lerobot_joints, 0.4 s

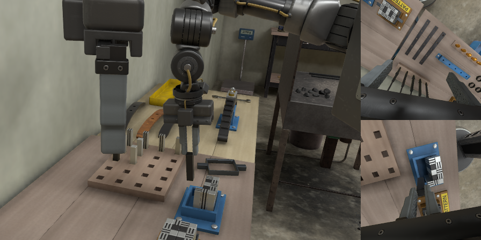R joints 102 35 -113 117 -70 8 103, 440 -233 171, -11 4 -99, -92 38 12, 16. L joints 128 5 -130 66 -74 48 145, 614 156 406, 0 0 -100, 0 100 0, 110. Torso joints 806. Base. Camera 608 494 537, -17 -91 -36, -98 16 8
{"right_j1.pos": 102.5, "right_j2.pos": 35.2, "right_j3.pos": -113.2, "right_j4.pos": 117.5, "right_j5.pos": -69.7, "right_j6.pos": 8.4, "right_j7.pos": 103.1, "right_grip.pos": 14, "left_j1.pos": 127.6, "left_j2.pos": 4.6, "left_j3.pos": -129.6, "left_j4.pos": 66.4, "left_j5.pos": -74.0, "left_j6.pos": 48.1, "left_j7.pos": 145.2, "left_grip.pos": 100, "t1.pos": 805.7, "forward.pos": 0.0, "left.pos": 0.0, "turn_left.pos": 0.0}

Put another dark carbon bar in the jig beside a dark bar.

{"right_j1.pos": 97.8, "right_j2.pos": 33.2, "right_j3.pos": -113.5, "right_j4.pos": 120.2, "right_j5.pos": -68.2, "right_j6.pos": 2.2, "right_j7.pos": 107.4, "right_grip.pos": 11, "left_j1.pos": 127.5, "left_j2.pos": 4.6, "left_j3.pos": -129.6, "left_j4.pos": 66.3, "left_j5.pos": -74.0, "left_j6.pos": 48.1, "left_j7.pos": 145.1, "left_grip.pos": 100, "t1.pos": 805.7, "forward.pos": 0.1, "left.pos": 0.0, "turn_left.pos": 0.0}
